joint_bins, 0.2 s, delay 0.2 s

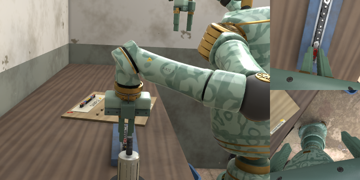R joints 142 33 -94 106 -93 120 -146, 394 -118 1171, 0 0 -100, 0 -100 0, 110. L joints 122 134 -105 128 126 -115 -16, 211 510 905, 12 -14 -98, -77 -64 -1, 10. Torso joints 266. Camera -229 1091 1205, 57 -79 -23, -81 -59 5

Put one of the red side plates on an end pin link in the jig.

128 128 128 128 128 128 128 255 129 128 126 128 126 129 127 21 128
